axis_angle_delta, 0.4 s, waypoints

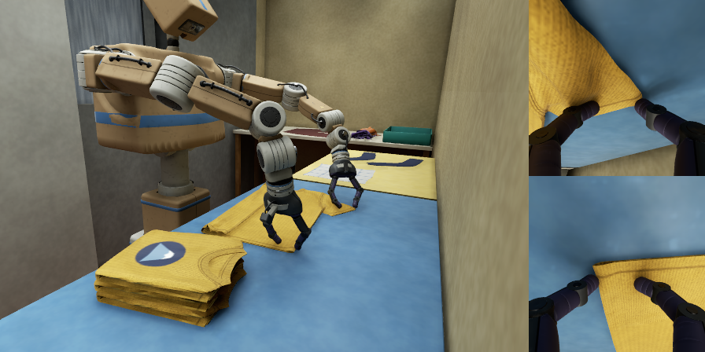R 529 -184 820, 2 29 -96, -100 7 0, 36, tips 0 -27 146, 0 26 146. L 589 167 820, 31 -45 -84, 82 58 0, 37, tips 0 27 146, 0 -26 147. Base. Camera 797 -834 1169, -44 86 -26, 89 46 2

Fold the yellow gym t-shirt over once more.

right position: 0.0 0.2 -0.6; gripper: 3.7; thumb: 0.0 0.0 0.0; index: 0.0 0.1 0.0
left position: 0.1 -0.2 -0.4; gripper: 3.6; thumb: 0.0 0.0 0.0; index: 0.0 -0.1 0.0
base: 0.0 0.0 0.0
